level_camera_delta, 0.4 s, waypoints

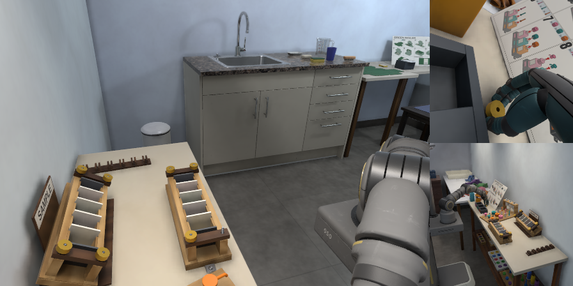R 54 527 -42, 1 100 0, -49 0 -87, 23, tips 12 20 104, 20 55 106, 5 56 105. Base. Camera 540, 0 44 90, 100 -1 0

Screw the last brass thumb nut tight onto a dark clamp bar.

R500500500500500500483t501515496i499491497m500493497 B500500500
